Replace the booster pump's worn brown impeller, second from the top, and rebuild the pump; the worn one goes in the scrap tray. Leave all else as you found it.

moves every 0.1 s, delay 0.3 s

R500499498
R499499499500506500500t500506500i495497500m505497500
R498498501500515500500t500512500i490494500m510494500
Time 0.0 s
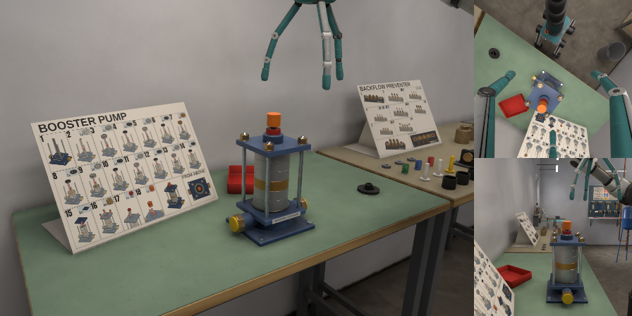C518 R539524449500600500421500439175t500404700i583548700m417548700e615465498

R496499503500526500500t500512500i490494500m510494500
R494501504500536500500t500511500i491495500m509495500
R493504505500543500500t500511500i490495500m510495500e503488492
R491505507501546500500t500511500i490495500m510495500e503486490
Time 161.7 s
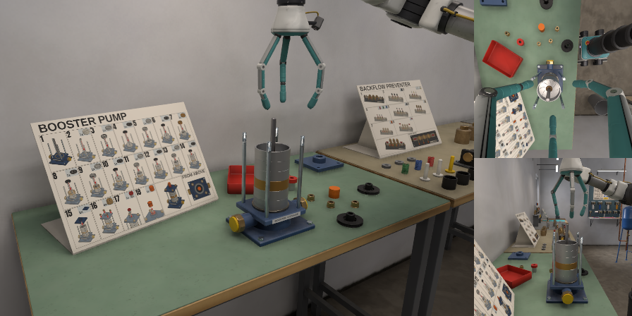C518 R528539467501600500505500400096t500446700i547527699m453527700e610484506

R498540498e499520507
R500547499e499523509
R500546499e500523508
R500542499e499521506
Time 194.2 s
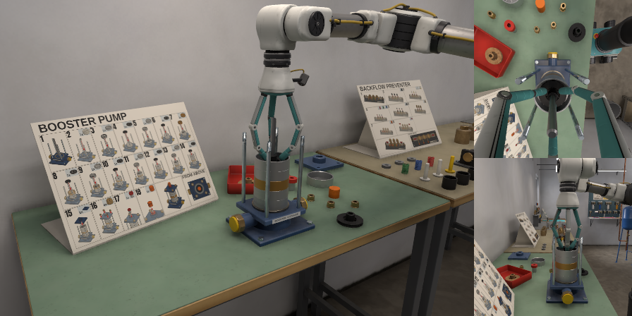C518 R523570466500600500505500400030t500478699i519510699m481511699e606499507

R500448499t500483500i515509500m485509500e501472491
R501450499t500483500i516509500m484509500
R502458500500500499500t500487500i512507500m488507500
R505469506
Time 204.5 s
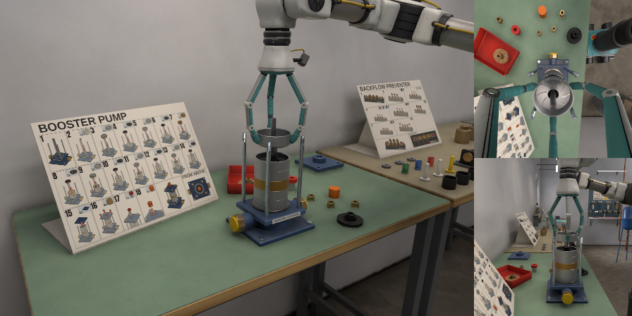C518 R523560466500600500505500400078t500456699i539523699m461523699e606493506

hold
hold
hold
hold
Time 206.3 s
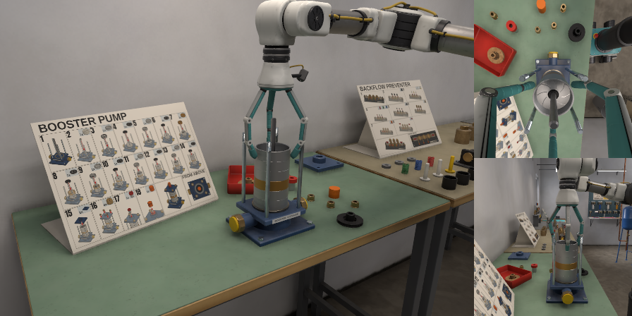C518 R523568466500600500505500400088t500450699i544525700m456525700e606498507

R500461499e500480494
R500455499e501474492
R500454498e501474491
R501459498e500480492
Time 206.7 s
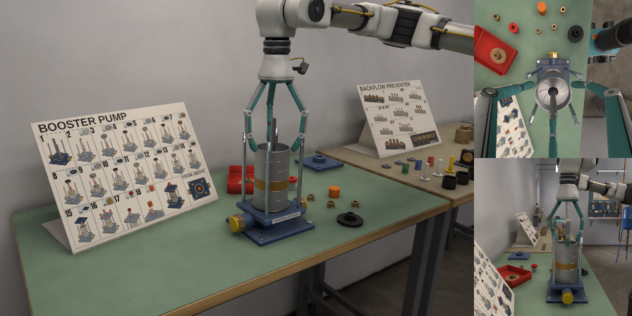C518 R523562466500600500505500400089t500449700i544525700m456525700e606496506

R505467499
R513477500
R524485501t500505500i495497500m505497500
R535492502t500511500i490495500m510495500
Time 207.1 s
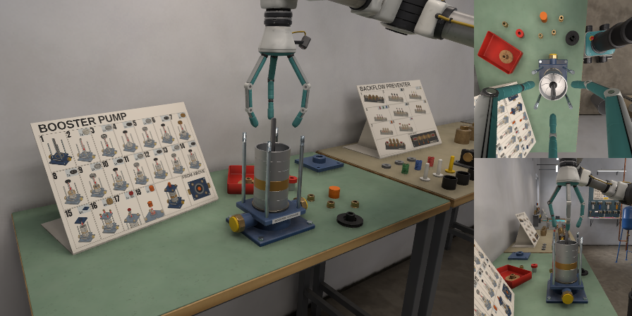C518 R523548466499600500505500400089t500449700i544525700m456525700e606487504

R544500503t500512500i490494500m510494500
R552508505t500512500i489494500m511494500e537502531
R557518505t500512500i489494500m511494500e541507533
R558527505t500513500i489494500m511494500e543512533
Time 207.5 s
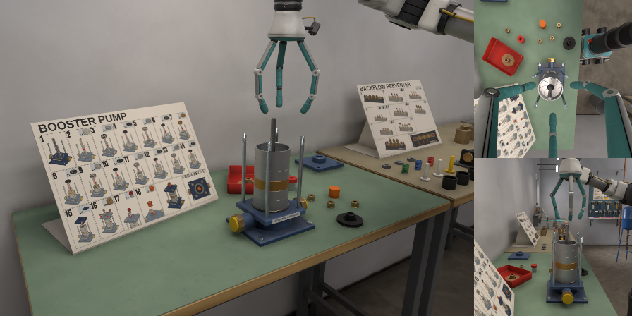C518 R529542467499600500505500400079t500454700i540523700m460523700e611484507

R556536504t500512500i489493500m511494500e539519530
R551542504500500499500t500505498i493496498m507496498e536523527
R545548503t500502500i498499500m501499500e532526524
R539553502t500503499i496498499m503498499
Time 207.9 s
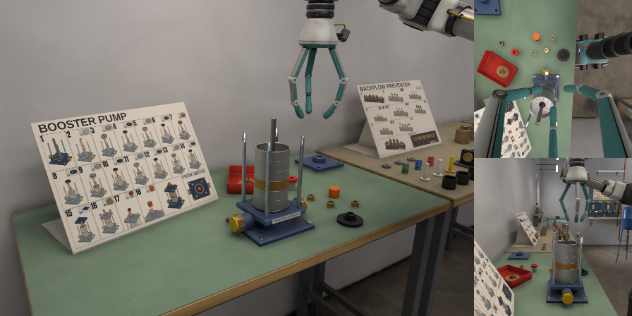C518 R548546469499600500505500400047t500470700i526516700m474515700e625486518

R533558502t500511498i488493497m511493497
R527561501t500500501i500499500m500499500
R522563501t500498501i503501501m498501501
R517563500e511537508
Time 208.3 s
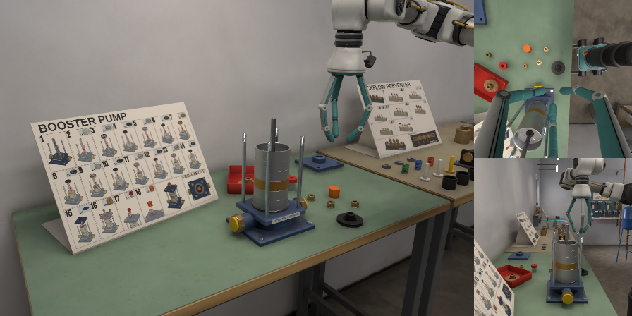C518 R564562471499600500505500400034t500477699i520512699m480512699e636494527

R512561500e509535506
R508556499i501501500
R505548499
R503540498
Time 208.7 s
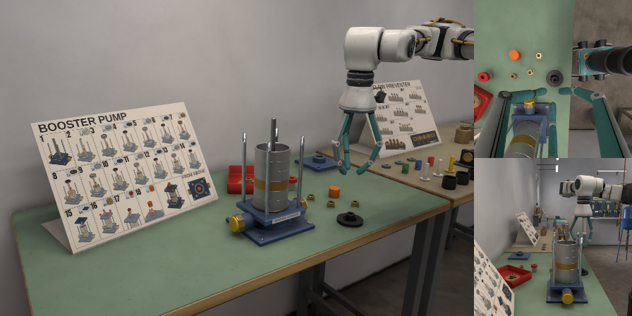C518 R572583472500600500505500400030t500478699i518510699m482510699e642507531

R501528499
R500515499
hold
hold
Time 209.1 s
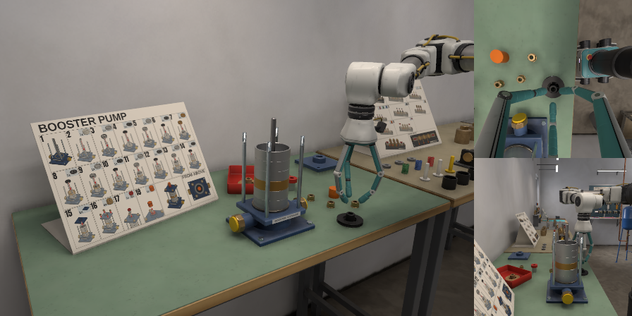C518 R574601472500600500505500400031t500478699i519511699m482510699e642517532

hold
R500506498
R500513498
R500517498
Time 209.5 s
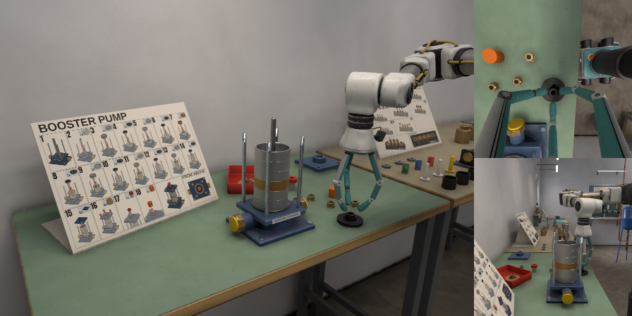C518 R574605472500600500505500400031t500478699i519511699m482510699e643520531

R500515499
R500509499
hold
hold
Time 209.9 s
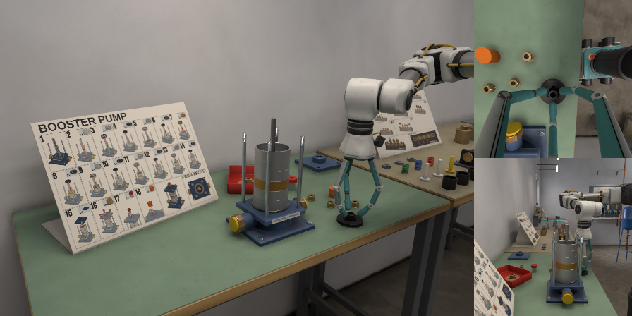C518 R574609472500600500505500400031t500478699i519511699m482510699e642522531

Rt500502500i498499500m502499500
Rt500505500i496498500m504498500
hold
Rt500505500i496498500m504498500
Rt500505500i496498500m504498500
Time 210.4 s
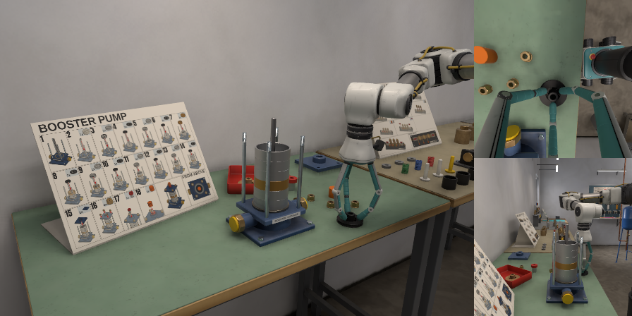C518 R574611472500600500505500400030t500479699i519511699m482510699e642524531

Ri496498500
Rt500501500i500499500m500499500
Rt500504498i495496498m506496498
Rt500508497i489493496m511493496
Rt500509497i488493496m512493496
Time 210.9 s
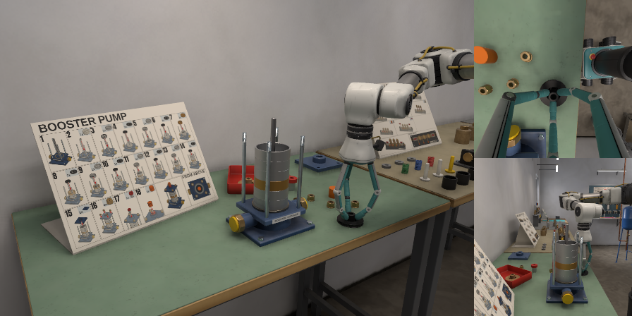C518 R574611472500600500505500400019t500485700i514509700m486508700e642524531

hold
Ri489494496m510495496
hold
hold
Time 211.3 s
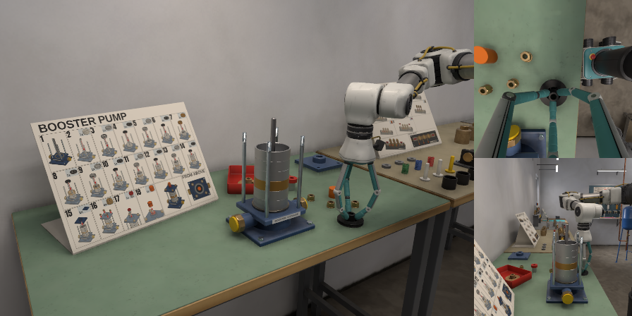C518 R574611472500600500505500400016t500486699i514508699m488507699e642524531

R500492499
R500484499
R499472499
R499463498
R497452498
R494443498e500463500
